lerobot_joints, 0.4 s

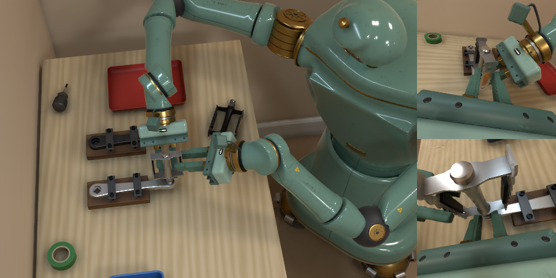R joints 134 73 -106 114 117 -55 7, 618 -266 850, 49 50 -72, 71 -70 0, 19. L joints 87 -8 -54 91 60 -71 35, 600 -233 912, 41 -83 -38, -89 -45 0, 22. Torso joints 83. Camera 1229 377 2216, -44 -38 -81, -62 78 -2
{"right_j1.pos": 134.5, "right_j2.pos": 73.3, "right_j3.pos": -105.7, "right_j4.pos": 114.1, "right_j5.pos": 116.7, "right_j6.pos": -55.1, "right_j7.pos": 7.0, "right_grip.pos": 17, "left_j1.pos": 87.5, "left_j2.pos": -8.1, "left_j3.pos": -54.0, "left_j4.pos": 91.0, "left_j5.pos": 59.9, "left_j6.pos": -70.5, "left_j7.pos": 34.8, "left_grip.pos": 20, "t1.pos": 83.5}

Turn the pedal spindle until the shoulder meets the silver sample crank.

{"right_j1.pos": 137.9, "right_j2.pos": 70.8, "right_j3.pos": -108.7, "right_j4.pos": 125.4, "right_j5.pos": 87.6, "right_j6.pos": -61.9, "right_j7.pos": 57.4, "right_grip.pos": 10, "left_j1.pos": 90.0, "left_j2.pos": -5.5, "left_j3.pos": -51.4, "left_j4.pos": 82.6, "left_j5.pos": 81.2, "left_j6.pos": -65.2, "left_j7.pos": 11.1, "left_grip.pos": 18, "t1.pos": 83.4}
